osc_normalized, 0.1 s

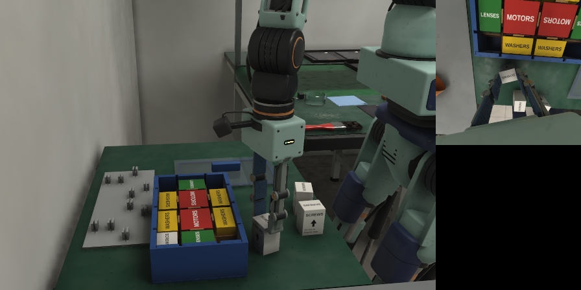R 378 221 830, 0 1 -100, 34 -94 -1, 40. Camera 530 822 1217, -10 -92 -39, -99 11 0

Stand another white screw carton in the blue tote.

[0.000, 0.001, 0.044, 0.000, 0.000, 0.000, 0.56]
